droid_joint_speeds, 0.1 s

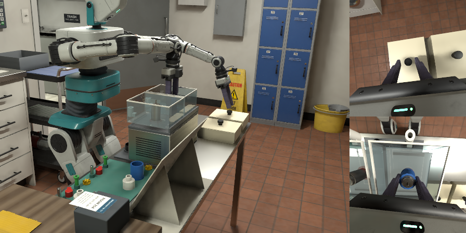R joints 100 -1 -98 79 101 -83 -94, 435 71 220, 0 0 -100, 12 99 0, 52. L joints 89 51 -110 55 102 -53 1, 635 480 118, 34 -1 -94, -2 -100 0, 50. Torso joints 359. Base. Camera 1041 -1440 687, -34 88 -32, 93 37 3

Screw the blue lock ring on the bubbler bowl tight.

[0.11, -0.03, -0.20, 0.00, 0.14, 0.16, 2.05, 0.69, -0.04, -0.01, 0.00, -0.02, 0.01, 0.04, -0.01, 0.61, 0.018, 0.000, 0.000, 0.00]
